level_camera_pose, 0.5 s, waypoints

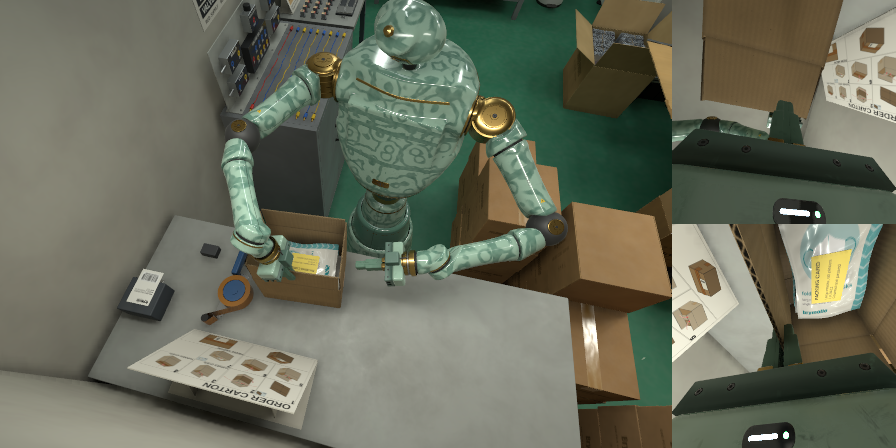R -140 894 338, 33 94 -10, 15 6 99, 3. L 52 890 362, -95 30 9, -9 0 -100, 0. Base. Camera 1148, -2 87 49, 100 2 0
R465723334533594490515506599003 L513722341405530509491500400000 B500500500

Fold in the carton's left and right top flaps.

R465723334533594492515503599000
